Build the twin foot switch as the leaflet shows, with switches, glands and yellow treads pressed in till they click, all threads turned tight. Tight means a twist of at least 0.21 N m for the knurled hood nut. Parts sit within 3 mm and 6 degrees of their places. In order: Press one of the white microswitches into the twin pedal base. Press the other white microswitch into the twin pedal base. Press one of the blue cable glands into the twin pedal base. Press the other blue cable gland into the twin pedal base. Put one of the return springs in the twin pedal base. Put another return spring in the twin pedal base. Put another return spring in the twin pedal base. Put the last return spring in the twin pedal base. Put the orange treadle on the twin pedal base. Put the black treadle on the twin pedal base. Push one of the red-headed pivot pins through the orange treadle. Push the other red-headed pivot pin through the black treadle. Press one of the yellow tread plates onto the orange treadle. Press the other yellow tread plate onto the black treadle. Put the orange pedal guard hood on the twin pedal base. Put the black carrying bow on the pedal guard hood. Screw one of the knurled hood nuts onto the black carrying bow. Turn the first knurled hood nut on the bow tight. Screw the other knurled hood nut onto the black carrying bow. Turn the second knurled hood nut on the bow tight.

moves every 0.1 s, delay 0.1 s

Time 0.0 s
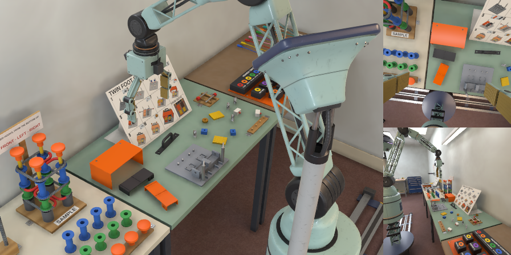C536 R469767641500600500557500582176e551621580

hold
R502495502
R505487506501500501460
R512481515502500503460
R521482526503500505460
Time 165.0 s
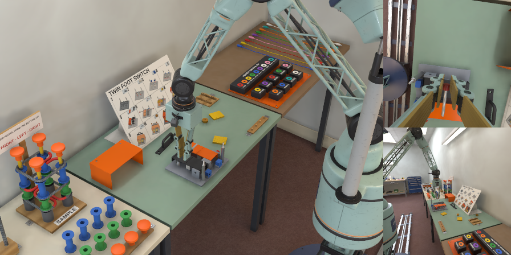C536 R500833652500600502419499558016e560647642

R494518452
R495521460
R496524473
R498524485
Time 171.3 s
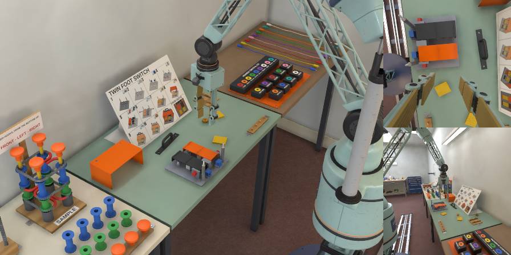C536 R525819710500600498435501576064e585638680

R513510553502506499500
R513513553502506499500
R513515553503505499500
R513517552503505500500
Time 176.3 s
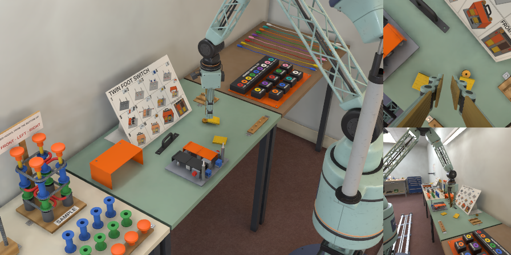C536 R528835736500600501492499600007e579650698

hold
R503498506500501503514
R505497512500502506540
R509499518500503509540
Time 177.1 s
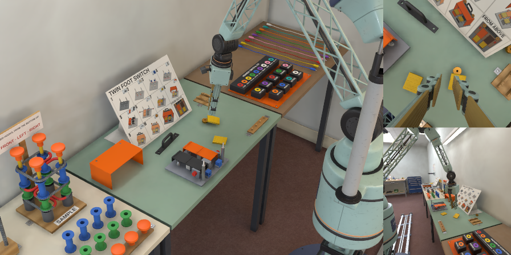C536 R532835745485599501498499600038e587648706

R506508513500502507500
R505510512500502506500
R505514511499502506500
R504515509500502505500
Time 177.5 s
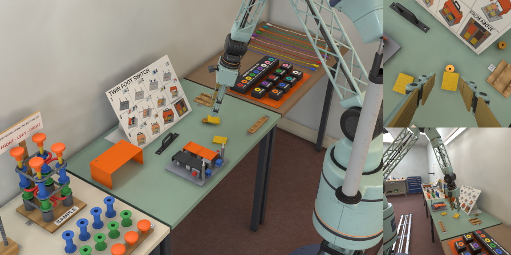C536 R535840752474597501503500600063e591652715

R503513506
R500508502
R500505501
hold
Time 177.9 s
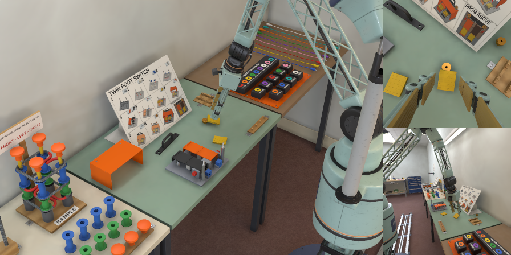C536 R536845754471596502504500600063e591655718

hold
R500507500
R500513499
R500516500
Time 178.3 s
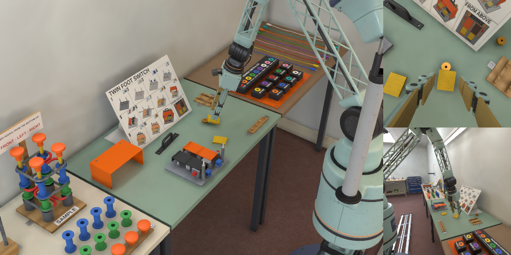C536 R537847754471596502504499600063e589657720

R500513500500500501500
R500510500
R500507500
R500502500
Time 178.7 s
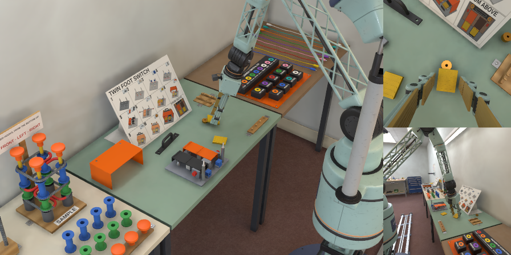C536 R536852754471596501504500600063e587660723

hold
hold
R500500500500500500460
R500500500500500500460
R500500500500500500460
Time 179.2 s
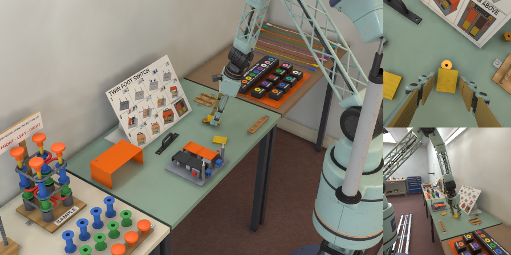C536 R536852754470596502504500600063e587660723

hold
R500500500500500500460
R500500500500500500490
R500500500500500500490
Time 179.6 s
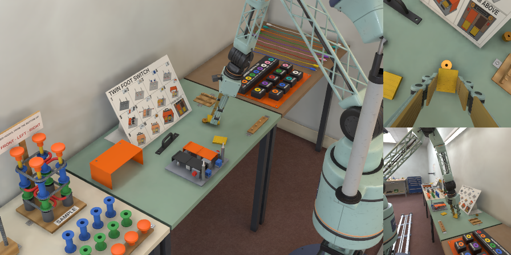C536 R537852754470596502504500600048e587660723

R500500500500500500490
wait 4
R499490497500501499500
R498480494499502499500
R496475486499503498500
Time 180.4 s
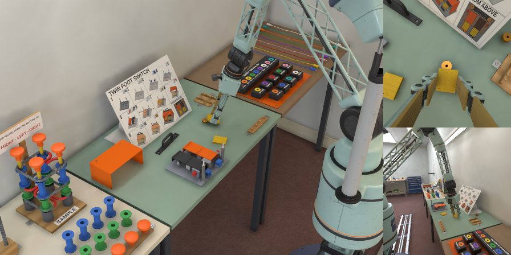C536 R536850753471596502505500600048e588659722

R492477481498504497500
R490479476498505497500
R490482473498506496500
R489486471497507496500
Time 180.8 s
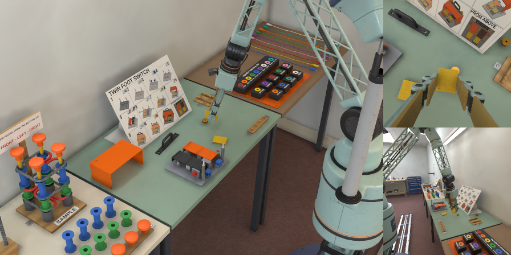C536 R532839743475597502513501599048e588649708

R488487470497508496500
R488489468497508496500
R488491467498508496500
R487492466498508496500
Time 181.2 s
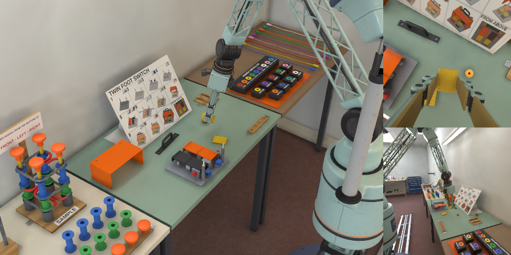C536 R527834730481598502525503597048e584645696

R486494464497509495500
R485496462497510495500
R484498459497511495500
R482498454498511495500
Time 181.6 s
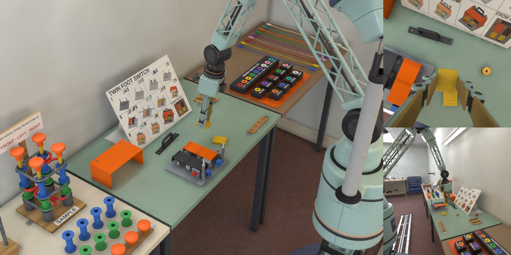C536 R521832713489599502539503592048e578644684

R482502453498512494500
R483506456498511494500
R485509462498510496500
R489512470497508497500
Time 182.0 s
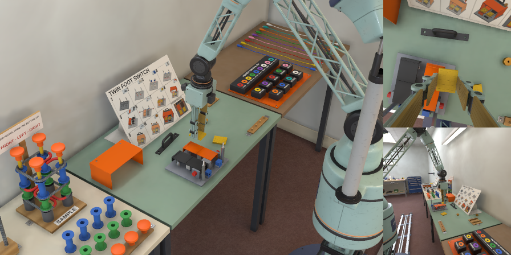C536 R515834697497600502552500585048e571645674

R493512479498505498500
R495512489498503499500
R498509495
hold
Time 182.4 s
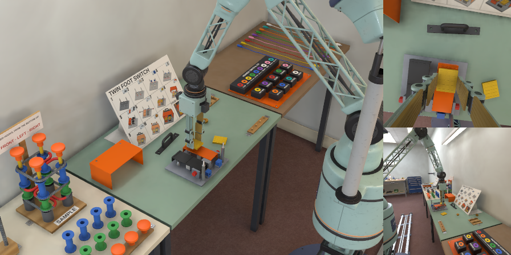C536 R512839689500600501558499581048e563650669

R500501500
hold
hold
R500501500500501500500
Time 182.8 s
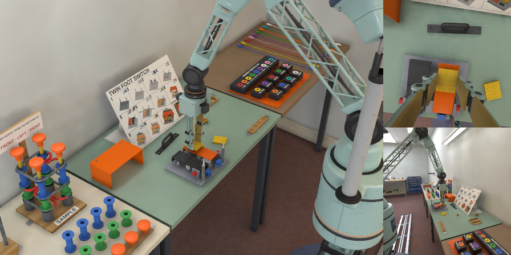C536 R512839689500600500558500582048e563650670

R499503500
R499505500
R500505500
R501504500
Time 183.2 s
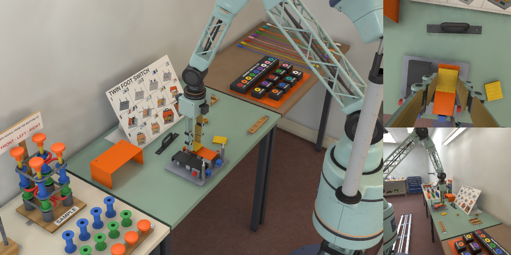C536 R511841689500600500559500581048e562651670

R501503500
hold
hold
hold
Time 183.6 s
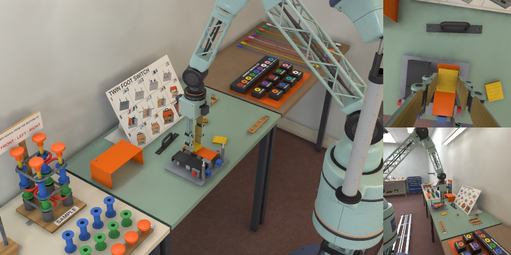C536 R512842689500600500559500581048e562652670

hold
R500504500
R500507500
R500510500
R500512500
R500514500
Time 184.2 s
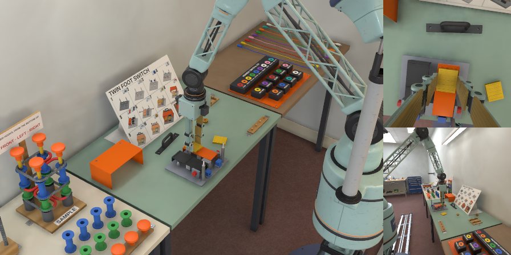C536 R511842688500600500559500581048e561652670

R500516500
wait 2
R500512501
R500507501
R500502500
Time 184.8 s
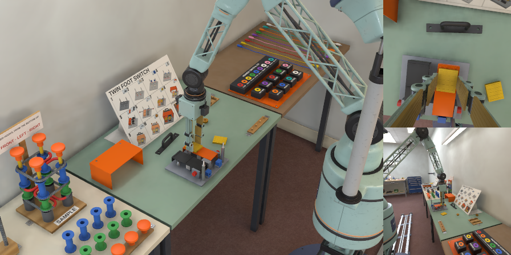C536 R511842688500600500559500581048e561652670

R500497500
R500496500
hold
hold
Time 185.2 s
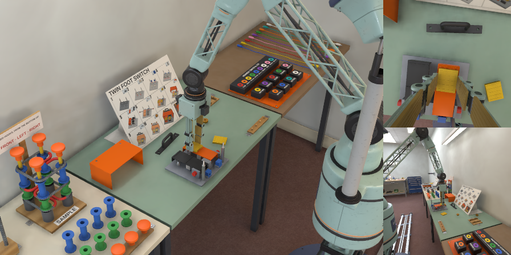C536 R512841688500600500559500581048e562651670

hold
R500500501
R500501501500500499510
R500501500500500500506
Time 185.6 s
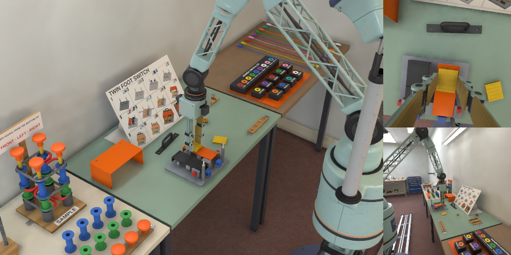C536 R512842689500600500559500581048e562652670

hold
R500500500
hold
hold
